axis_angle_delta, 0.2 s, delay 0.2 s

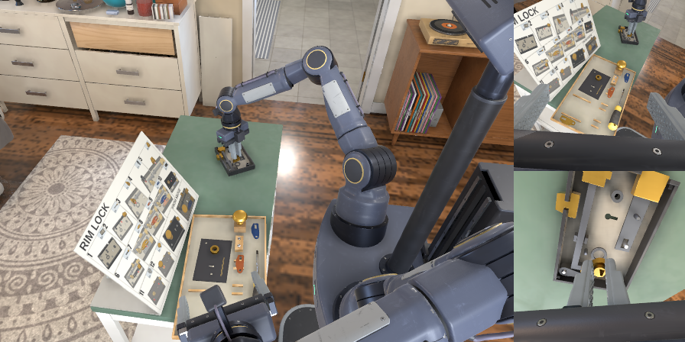R 467 -442 51, -11 6 -99, -62 -78 3, 12. L 369 276 392, 32 -80 -50, -90 -43 11, 110. Base. Camera 290 564 948, 7 -72 -69, -99 -12 3

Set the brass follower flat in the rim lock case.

right position: 0.1 -0.1 -0.4; rotation: 0.69 -0.05 0.73 2.6; gripper: 0.1
left position: 0.0 0.0 0.0; rotation: -0.09 -0.97 0.21 0.1
base: 0.0 0.0 0.0
